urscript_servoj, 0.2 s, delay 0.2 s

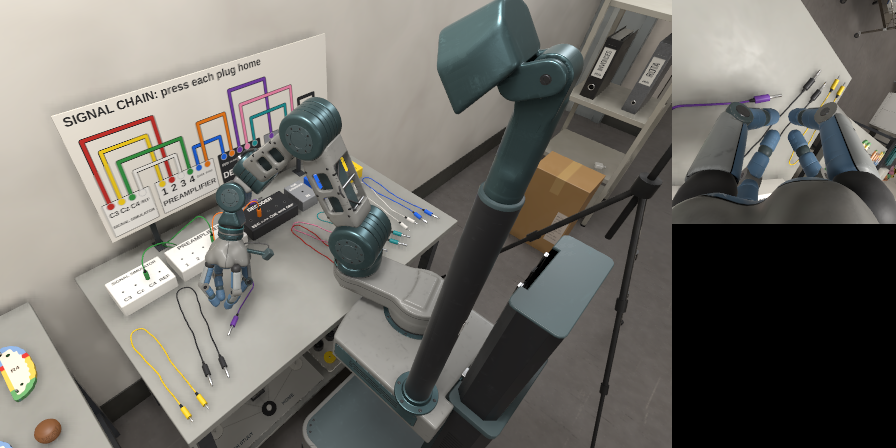R joints -17 -1 21 126 -37 35 -40, 421 296 96, -28 43 -86, 25 90 36, 24, tips 0 -22 158, 22 0 158, 0 21 157, -21 0 158. Torso joints 589. Base. Camera -173 575 965, 48 -54 -70, -71 -70 6
servoj([-0.2927, -0.0210, 0.3751, 2.2043, -0.6446, 0.6119, -0.6910])
rq_move(217)
set_thumb([0.000, -0.022, 0.158])
set_index([0.022, 0.000, 0.158])
set_middle([0.000, 0.021, 0.157])
set_ring([-0.021, 0.000, 0.158])
set_torso([0.589])
set_base([0.000, 0.000, 0.0000])

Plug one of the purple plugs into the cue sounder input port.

servoj([-0.2774, -0.0180, 0.4157, 2.2064, -0.6625, 0.5874, -0.7171])
